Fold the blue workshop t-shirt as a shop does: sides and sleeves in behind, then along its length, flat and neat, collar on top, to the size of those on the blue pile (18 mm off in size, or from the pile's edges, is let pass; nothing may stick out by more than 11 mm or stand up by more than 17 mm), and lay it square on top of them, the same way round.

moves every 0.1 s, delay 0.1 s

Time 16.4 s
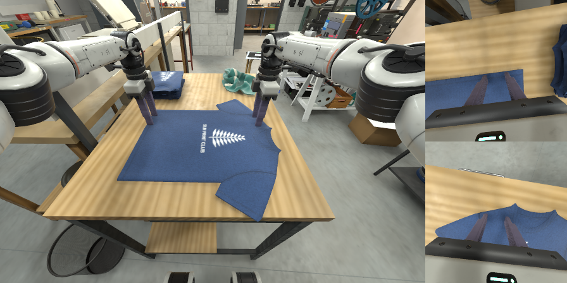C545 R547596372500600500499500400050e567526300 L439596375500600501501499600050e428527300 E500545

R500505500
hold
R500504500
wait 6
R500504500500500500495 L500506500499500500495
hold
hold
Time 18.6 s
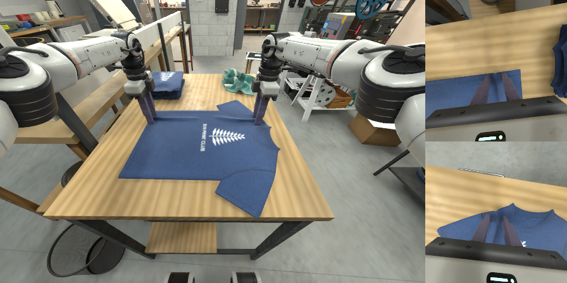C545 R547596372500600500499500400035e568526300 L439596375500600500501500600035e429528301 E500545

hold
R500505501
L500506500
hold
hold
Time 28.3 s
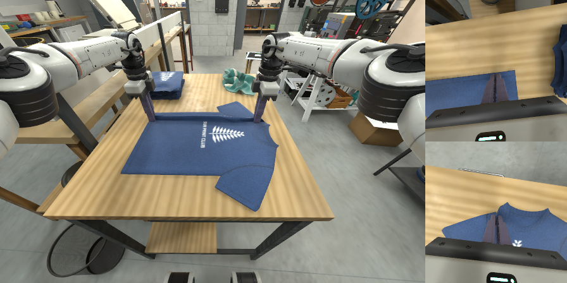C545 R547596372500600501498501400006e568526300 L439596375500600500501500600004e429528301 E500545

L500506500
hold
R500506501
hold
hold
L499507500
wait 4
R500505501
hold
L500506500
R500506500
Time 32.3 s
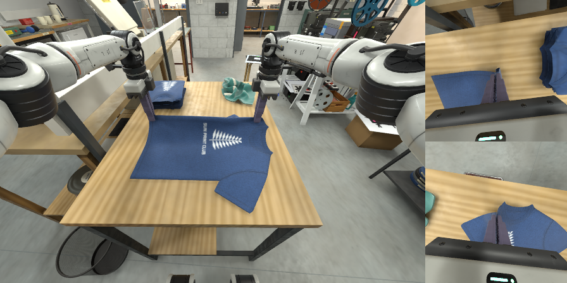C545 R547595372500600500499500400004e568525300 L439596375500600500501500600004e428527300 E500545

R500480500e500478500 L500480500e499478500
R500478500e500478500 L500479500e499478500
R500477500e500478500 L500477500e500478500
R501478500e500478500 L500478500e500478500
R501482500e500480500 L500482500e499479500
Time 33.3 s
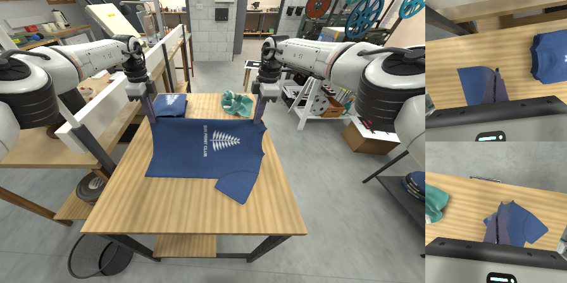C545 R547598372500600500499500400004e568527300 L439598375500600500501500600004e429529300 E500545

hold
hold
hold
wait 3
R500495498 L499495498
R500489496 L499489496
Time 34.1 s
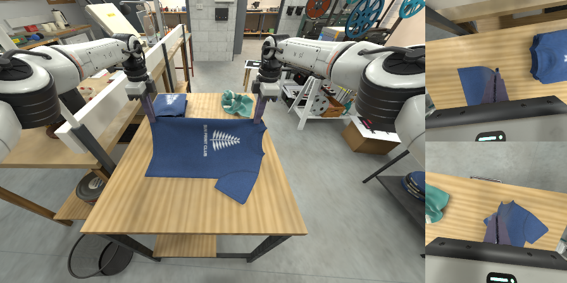C545 R547597372500600500499500400004e568526300 L439597374500600500501500600004e428528300 E500545

R500485495 L500486494
R500485495 L501485494
R500483494 L500483494
R500482493 L500481493
R500480493 L499480492500500499500
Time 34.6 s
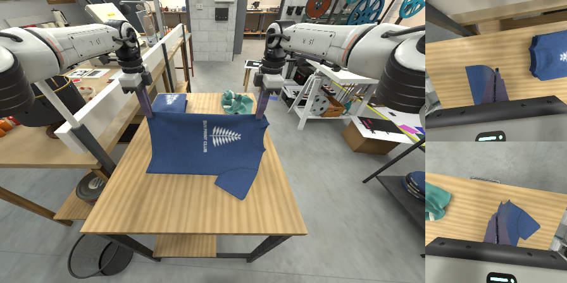C545 R547588369500600500499500400004e572519298 L439588371500600500501500600004e423521298 E500545

R500479493 L500479492
R500478493 L500478492
R500478492 L500477492
R500477492 L500477491
R500476492 L500476491
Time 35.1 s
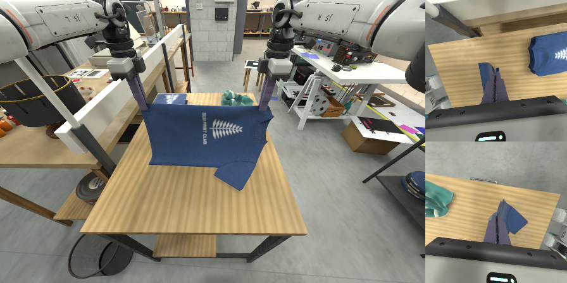C545 R547575365500600500499500400004e575512295 L439576367500600500501500600004e419513294 E500545

R500476492 L499476491
R500476491 L500476491
R500475491 L500475491
R500475492 L499475491
R500476492 L499475491
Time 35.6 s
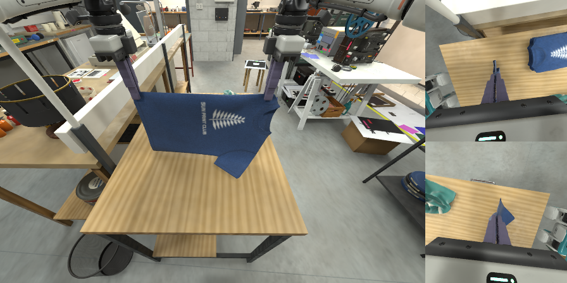C545 R547562360500600500499500400004e576506292 L438562362500600500501500600004e417507291 E500545

R499476492 L500476491e501487492
R500477492 L500477492e503487493
R500477492500500499500 L500477492
R500478492 L500478492
R500479493 L500479492
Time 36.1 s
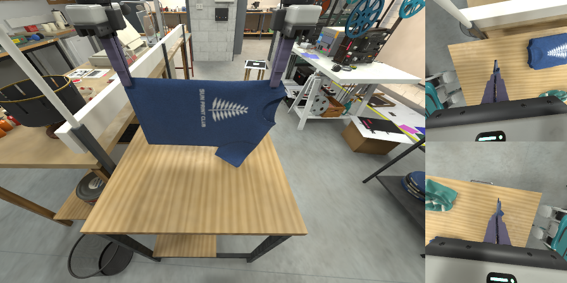C545 R546549356500600500499500400004e576500289 L438549357500600500501500600004e418500287 E500545

R500480493e495490494 L500480493
R500481494 L500481493
R500483494 L500482493
R500485495 L500484495
R500487495 L500487495
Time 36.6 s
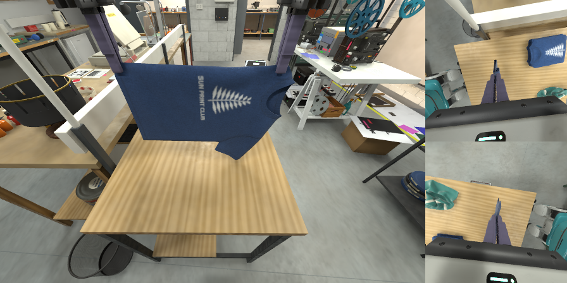C545 R546539352500600500499500400004e573496287 L438538354501600500501500600004e419497285 E500545

R500488496 L499489496
R500493498 L499493497
R500498499
hold
hold
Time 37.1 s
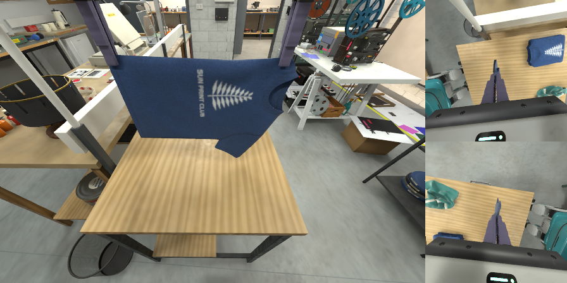C545 R546535351500600500499500400004e572494286 L438535352500600500501500600004e420495284 E500545

hold
hold
hold
hold
hold
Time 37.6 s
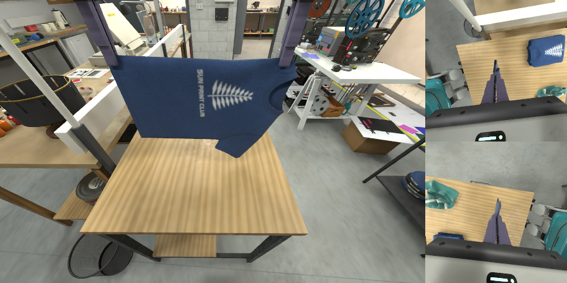C545 R546535351500600500499500400004e572494286 L438535352500600500501500600004e420495285 E500545

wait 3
R501502496 L501501497
R501503492500500501500 L501503493501501501500
R501503489 L501504490
R500504488 L500504488500500500500
R500505488 L500505488
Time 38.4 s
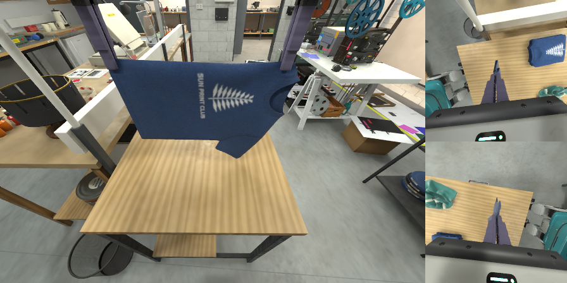C545 R547537347500600500499500400004e579493283 L438537348499600501502499600004e414494281 E500545

R500506488 L500506488
R500506487 L500507487
R500508487499500500500 L500508487499500499500
R499510487498500500500 L499509487498500499500
R499510486497500500500 L499510487497500500500e491499493
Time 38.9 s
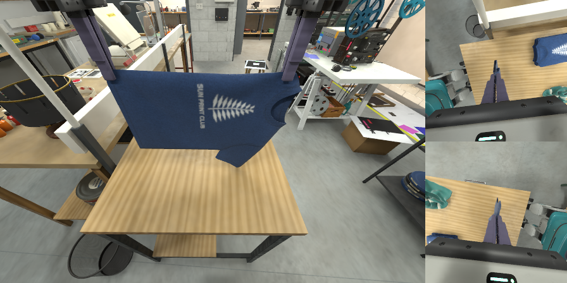C545 R546542340500600499499499400004e587492280 L438542341500600500502500600004e406494277 E500545

R500511486 L500511486497500500500
R500511485498500500500e510499494 L501511485498500500500
R500512485497500500500e508499494 L500512485498500500500
R500512485 L499513485498500500500
R500513486498500500500 L499513485497500500500
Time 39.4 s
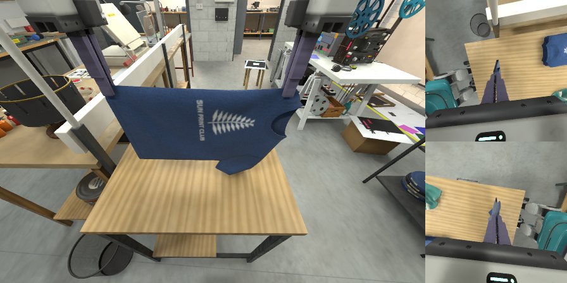C545 R546548332500600495499495400004e593492277 L438548333500600496502504600004e400495273 E500545

R500513485497500501500 L500513485497500500500
R500514485 L500514485
R500515485498500500500 L500515485498500500500
R500514484497500500500 L499514485497500500500
R500514484497500500500 L499514485497500500500
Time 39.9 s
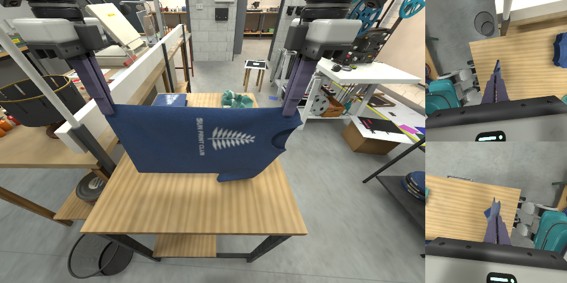C545 R546556323499600491498491400004e598494275 L438556325499600492502508600004e394498270 E500545

R500515485498500500500 L500515485497500500500
R500514485498500500500 L500515485
R500514484497500500500 L500514485498500500500
R500514484497500500500 L499513484497500500500e494502494
R500514485497500500500e505501497 L500514484497500500500
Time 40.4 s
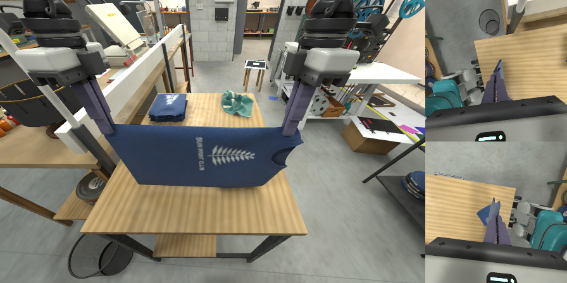C545 R546564315500599487498487401004e603497273 L438564316499599487502513599004e390500267 E500545

R500513485497500500500 L500513485497500500500
R499513485498500500500 L500513485497500500500
R500513485497500500500 L500514485497500499500
R500512486 L499513486
R500512486497500500500 L499512486498500500500
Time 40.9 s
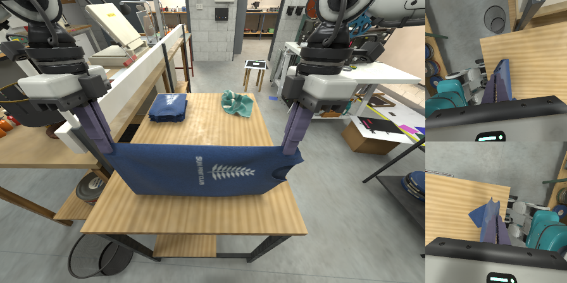C545 R546572306500598483498483402004e605498272 L438572308500599483502517599004e386503265 E500545

R500512486 L500511487497500500500
R500512487498500500500 L500511487497500500500
R500511488497500501500 L500511487497500500500
R500510488 L500511488
R500509488498500500500 L500510489498500500500
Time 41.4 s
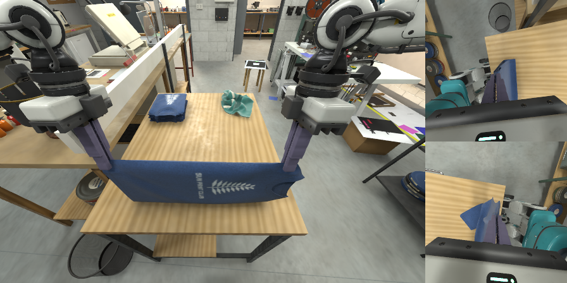C545 R546578299499598479498479402004e608501272 L438578301500598479502521598004e383506264 E500545

R500509489497500500500 L500509489498500500500
R500509490e500501500 L499508490498500500500
R500508491498500500500 L500508491498500500500
R500506492498500500500 L500507492498500500500
R500506493 L500506493498500500500e500499499
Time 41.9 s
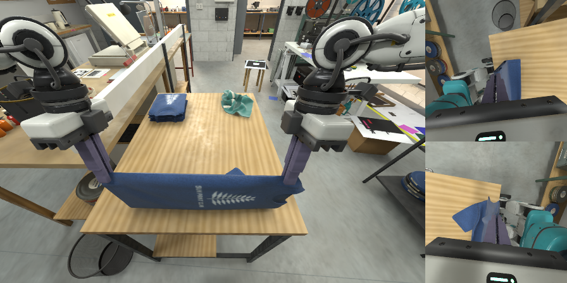C545 R546583294499597475498475403004e609502272 L438583295500597476502524597004e381508263 E500545

R500504496499500500500 L500503496
R500501498
hold
hold
hold
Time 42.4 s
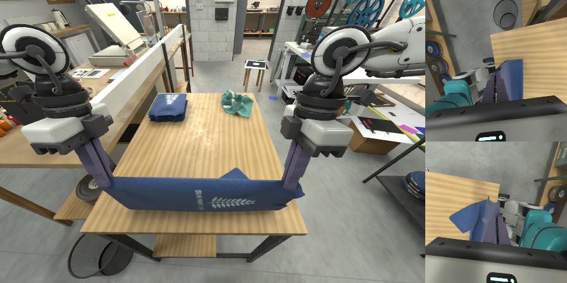C545 R546584293499597474498474403004e609502272 L438584294500597475502525597004e381507263 E500545

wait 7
R500503502499499500500 L500504502499500501500
R501507505 L500508504498500501500e501507508
R501509507498499500500 L500509507498500500500e501510509
R500509507 L500509508e501509508
R500508507499500499500 L500508508499500500500
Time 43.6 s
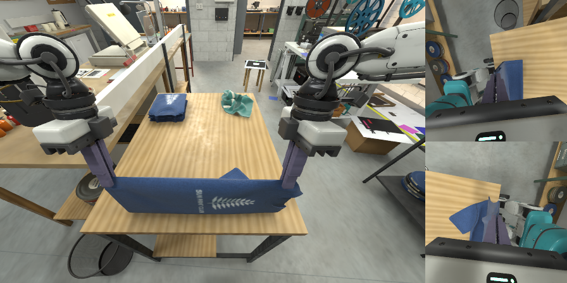C545 R546586295499596472500472404004e608504275 L438587296499596472501528596004e382511267 E500545

R500507509 L500507509
R500507510499500500500 L500506511499500500500
R501506511 L500506512
R501507511499500500500 L500507512499500500500
R500507511499500500500 L500507512
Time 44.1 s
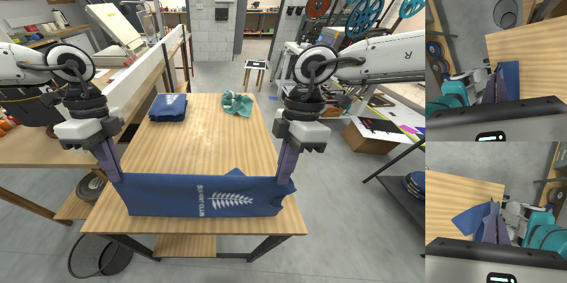C545 R546590300500596471499471404004e605506279 L438591302499596471501529596004e385512271 E500545

R500507511498500500500 L500507513499500500500
R500507511 L500507513498500500500
R500508512498500500500 L500507513498500500500
R500507512498500500500 L500508513498500500500
R500508512498500500500 L500509512498500500500
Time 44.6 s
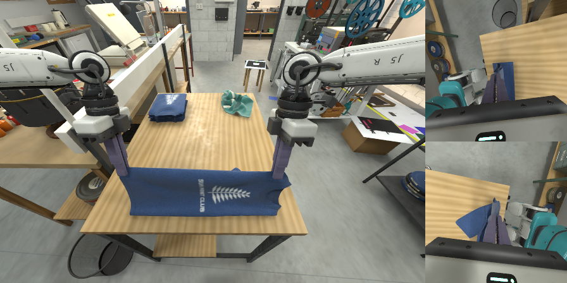C545 R546595307500595467499467405004e601510283 L438595309500595467501533595004e390515278 E500545

R500509511498500500500 L500509512
R500509511498500500500e491505508 L500509512498500500500
R500509511498500500500e490505508 L500509512
R500510511498500500500 L500510512498500501500
R500511511498500500500 L500510511498500501500
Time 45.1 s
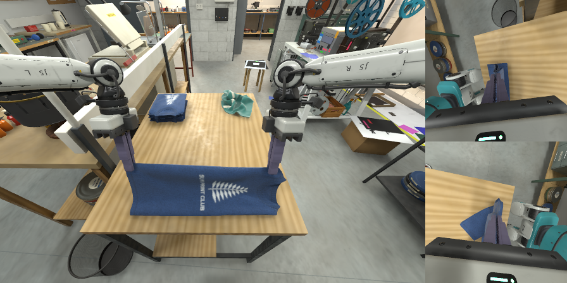C545 R546600313500593464499464407004e597514288 L438600316500593464501536593004e395518283 E500545

R500511511498500500500 L500511511498500500500e511505510
R500511510498500500500 L500511511498500500500
R500511510498500500500 L500511511498500500500
R501511510498500500500 L500512511498500500500
R500511510498500500500 L500511511498500500500
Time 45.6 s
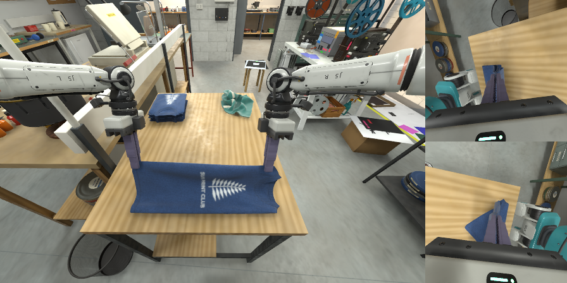C545 R546606319499592460499460408004e592520292 L438606322499591459501541591004e401523289 E500545

R500511510498500500500 L500511510498500500500
R500511509 L500511510
R500511509498500500500 L500511510499500500500
R500511509 L500511510498500500500
R500511509498500500500 L500511510498500500500
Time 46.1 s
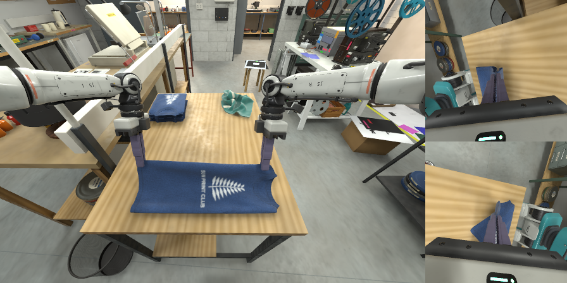C545 R546612324499590456499456410004e586526296 L438612328500590456501544590004e408529294 E500545

R500511509 L500510509498500501500
R500510509498500499500 L500510509
R501510509 L500510509499500500500
R500510508499499500500 L500510508498500500500
R500510507498499500500 L500510508
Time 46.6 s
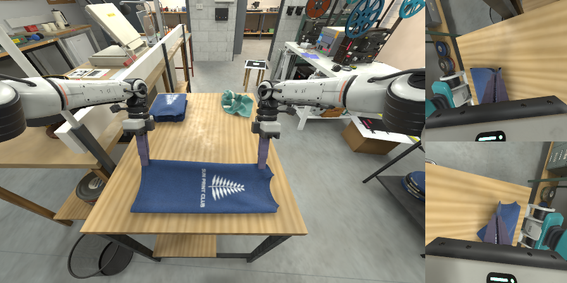C545 R546618329500588453499453412004e580533299 L438618333500588453501547588004e416536298 E500545

R500510507 L500510508499500501500
R500509507499500500500 L499509507499500500500
R500508507499500500500 L500509507499501500500
R500508506 L500509507
R500508505499500500500 L500508506498500501500
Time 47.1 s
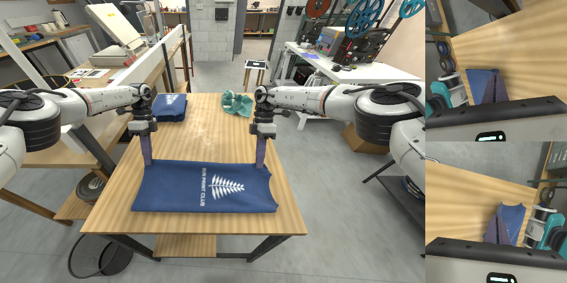C545 R546623333500587451499451413004e573540301 L438623337499587451501549587004e425543300 E500545

R500505503
hold
hold
hold
R501500500499500500500
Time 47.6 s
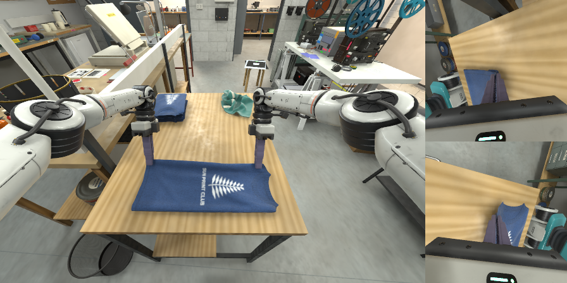C545 R546625335500587451499451413004e571542301 L438625339499587450501550587004e428546301 E500545

L500500500
hold
hold
hold
R500501501 L500501500500500499500
R500502502 L500503501
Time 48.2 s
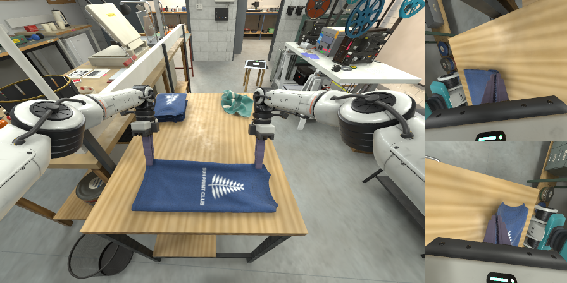C545 R546625335500587450499450413004e570543301 L438625339499587450501550587004e428546301 E500545

R500503502 L500504502
R501504503 L501504502
R501504503 L500503502
R500504503 L500503502
R500504502499500499500 L500504501
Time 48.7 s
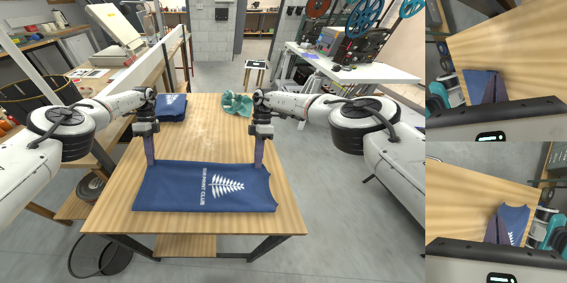C545 R546627336499587450499450413004e567546301 L438627340500587450501550587004e433550301 E500545

R501503502 L500503501
hold
hold
hold
hold
R500499501500501500514 L500500500500500500514
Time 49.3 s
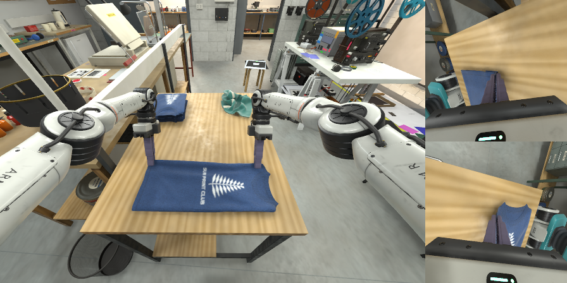C545 R547628337500586449499449414004e565548301 L438628340499587450501550587004e435552301 E500545

R499499501501501501518 L500499501500500500518
R499499501 L500498501501500500500
R500498501501500500524 L501499500501500500524
R500498502501500500500 L500499501
R500498503501500500500 L501498503501500499500
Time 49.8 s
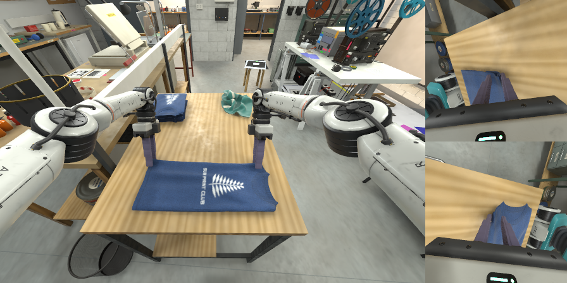C545 R547627338499587451499451413028e566546301 L439627341500587451501549587028e433550301 E500545

R500499503502500500500 L501498503502500500500
R500498503503500500500 L499498504503500500500
R500495506504500500500 L499496506504500500500
R500493509506500500503 L500493509506500500503
R500492511507500500500 L500492510507500500500
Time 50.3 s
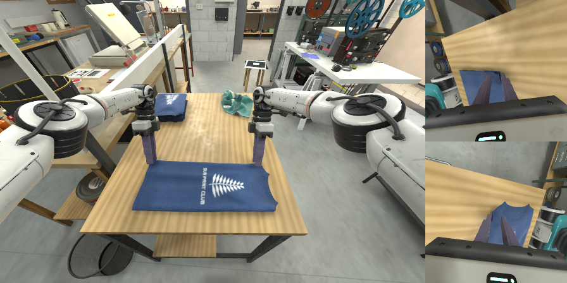C545 R547625341499590457499457410028e570542301 L439625344500590457501543590028e428545301 E500545

R500492510507500500500 L500491511508500500500
R500492511508500500500 L500491511508500500500
R500490510508500500500 L500491510508500499500
R500486507508500500500e515476494 L502486507508500499500
R500481504509500500500 L503480505509499500500
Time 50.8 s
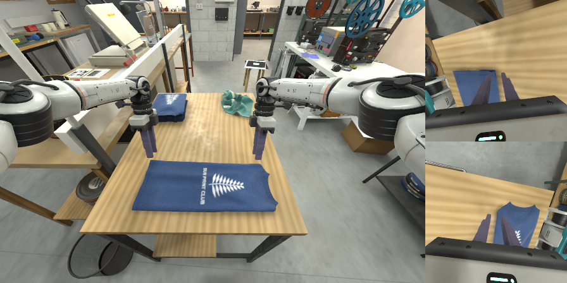C545 R546619346500596472499472404031e576532300 L439620349500596471502529596031e418535299 E500545

R500479502510500500500 L504478504510499500500e481470490
R500479502510500501500 L505479503510500499500e482473489
R500479503509500501500 L505478503509500499500
R500480502508500500500 L504480503509500500500
R500487501505500500500 L502488502
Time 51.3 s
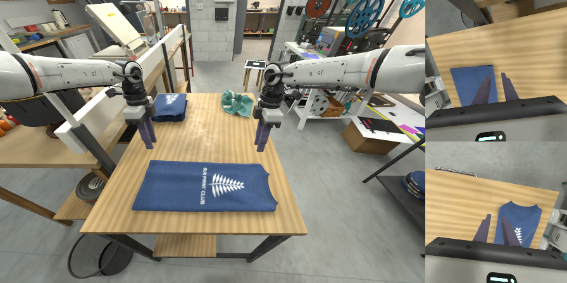C545 R546607347500599490499490401031e586519294 L441607351500600490501510600031e408521293 E500545

L500496500501500500500
L500500501
hold
R499500499500501500503 L501501500500501500503
R496502496501504500500 L504502499500504499500
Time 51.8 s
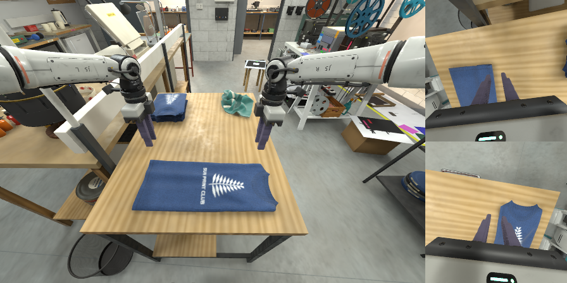C545 R546606347499600491498491400031e587518294 L441606351500600491502509600031e408521292 E500545

R492503492501507500504 L508503499500507499504
R489503490501509500500 L510503500500508499500
R488504488501510500505 L512504500500510499505
R486504486501511500500 L513504500499511499500
R485505485501512501500 L515505499499512499500
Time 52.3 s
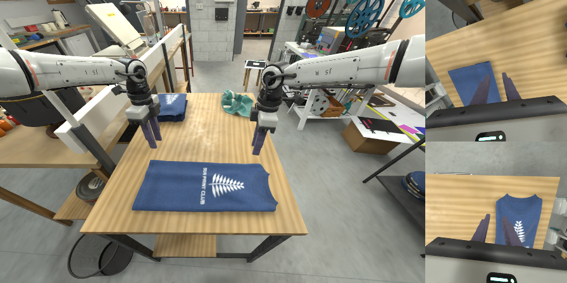C545 R540608341498600494481493402036e588515293 L447608351501600491519509598036e411522294 E500545

R484505484501513501500e505501499 L515505500500513498500
R484505483501514500504e506504499 L516505500500514498504
R483506482502515500500 L517505500500515498500
R481506481502515501500 L518506500500515498500
R481505481501516501500 L518506500500515498500
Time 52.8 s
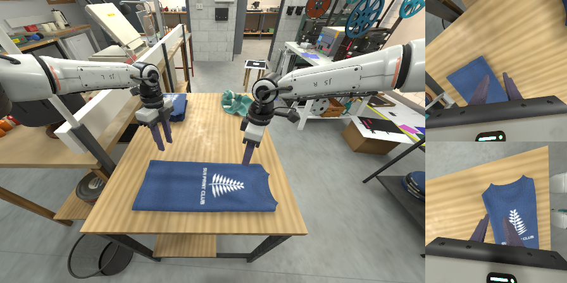C545 R531612332496600498455496411040e588514292 L456611351501599490545509589040e416525297 E500545

R481506481501516501503 L519506500500516498503
R481507480502516500500 L519507500499516498500
R480506480502517500500 L519506499499516499500
R480506480502517501500 L519506499500517498500
R481507480501517501503 L520506499500517498503
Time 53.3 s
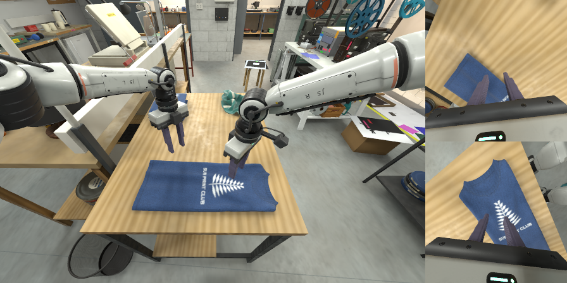C545 R520615321496600503429499430043e581509292 L467615351501599488571507570043e424529299 E500545

R480506481501517501500 L520507498500516498500
R480506481502517500500 L519507497500516498500
R481506482502517500500 L519506497500517498500
R481506483502516501504 L518506496500516498504
R482507483501516501500e472491498 L518506495500515498500
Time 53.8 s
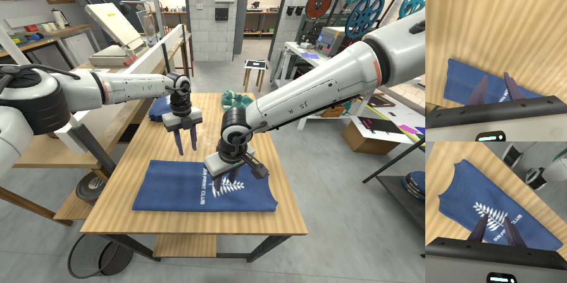C545 R509619311496600508410500456050e568504293 L478619349501599487590505544050e431533301 E500545

R482506485501516500500 L518506495500515498500
R483505487502515500500 L517506494500515499500
R484505488502514501503 L517506493499514499503e512502500
R485505490501513501500 L515505492499513498500e509499500
R486505491501513500500 L514504491500512498500e506501501
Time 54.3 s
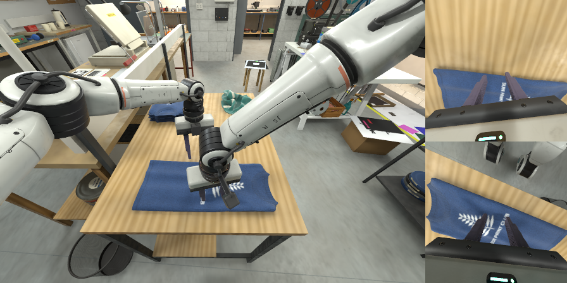C545 R499622303499599511402501483053e553501291 L487622345500599486598502517053e437535302 E500545

R486505493501512500500 L513504490500511499500
R487504494501510501503e487505500 L513504489500511499503
R489503496501509501500e493508503 L512503489500510499500
R491503498501508500500e494507503 L509503490500508499500
R495502499501505500500e496504501 L505502493
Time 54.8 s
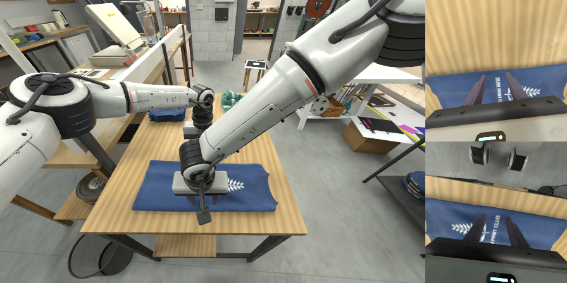C545 R493624301501599514400500503056e545504291 L494624339499599486600500498056e439536302 E500545

hold
hold
hold
hold
R500503500 L499504500
R501505500500499500500 L499508500
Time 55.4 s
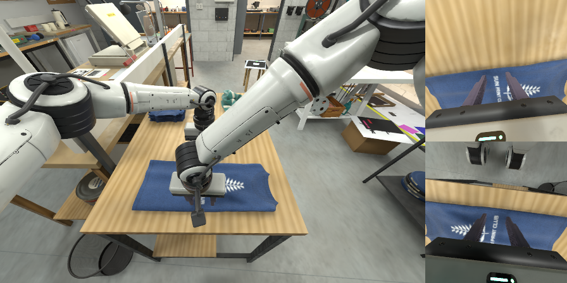C545 R493624300501599514400500504056e545504291 L494624339500599486600500497056e439536302 E500545

R501506499 L499510500
R501505499 L500510500
R500504499 L500510500
R500505500 L500509500
R500504500500499500500 L500506500
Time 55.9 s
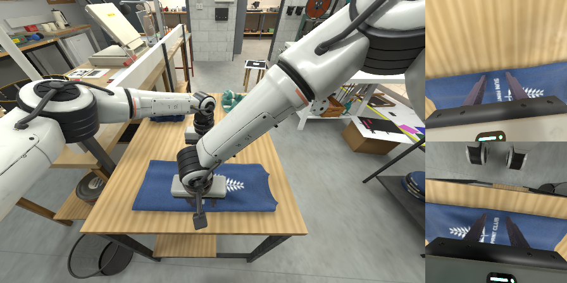C545 R493627300500599514400500503056e544506291 L494629339500599486600500497056e440539302 E500545

R500501500 L500503500
L500503499
R500501500
R500502500
R500503501
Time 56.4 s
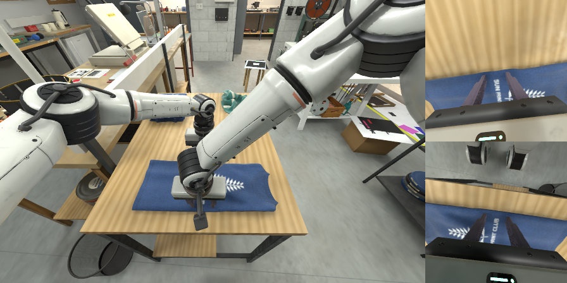C545 R493628300500599514400500502056e543506292 L494630339500599486600500497056e440539302 E500545

R500503501
L499503499
R500501500
hold
L500503499499500500500
hold
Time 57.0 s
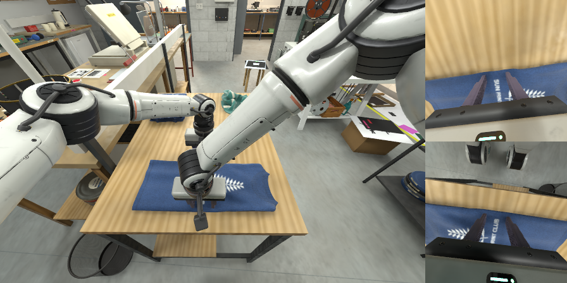C545 R493629300500599514400500502056e543507292 L494630339500599486600500497056e439539302 E500545

hold
R500501501
R500503501
R500504501
R500504501
